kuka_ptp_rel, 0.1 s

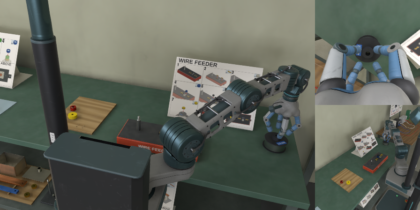R joints 56 -11 61 33 -3 86 -40, 538 -509 90, 0 0 -100, 100 -2 0, 53, tips 0 -36 157, 36 0 157, 0 36 158, -36 0 157. Torso joints 574. Base. Camera -602 -228 816, 83 19 -52, 25 -97 5

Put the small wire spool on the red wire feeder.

PTP_REL {A1 0.31, A2 -0.55, A3 0.20, A4 1.11, A5 0.26, A6 -1.30, A7 -0.03}
GRIP(53.8)
